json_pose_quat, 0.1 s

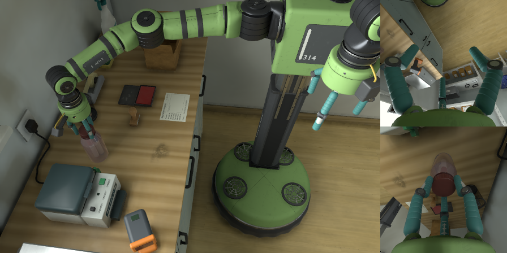R 314 -716 161, 0 0 -100, 34 -94 1, 48. L 409 -59 464, 0 0 -100, 0 100 0, 102. Camera 849 -281 965, -59 -10 -80, -13 99 -2
{"right": {"position": [0.314, -0.716, 0.161], "rotation": [0.003, 0.985, 0.170, 0.001], "gripper": 0.048}, "left": {"position": [0.409, -0.059, 0.464], "rotation": [0.001, -0.001, 1.000, -0.001], "gripper": 0.102}}

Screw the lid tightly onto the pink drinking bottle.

{"right": {"position": [0.313, -0.717, 0.167], "rotation": [0.003, 1.000, 0.005, 0.001], "gripper": 0.036}, "left": {"position": [0.406, -0.074, 0.452], "rotation": [-0.005, -0.009, 0.999, -0.034]}}
